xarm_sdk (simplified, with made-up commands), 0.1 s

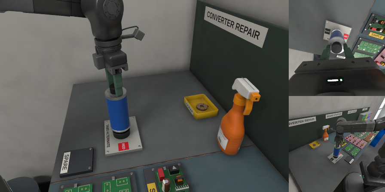R 516 -106 1136, 1 0 -100, -30 -95 0, 43. Base. Camera 212 -501 1434, 61 56 -56, 66 -75 -4
arm.set_servo_cartesian([516.0, -106.3, 1135.6, -179.9, -0.3, -17.6])
arm.set_gripper_position(332)
base.move(0.0, 0.0, 0.0)

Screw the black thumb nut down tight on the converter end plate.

arm.set_servo_cartesian([516.1, -105.5, 1135.0, -179.9, -0.2, -17.6])
arm.set_gripper_position(23)
base.move(-0.2, -0.1, 0.0)
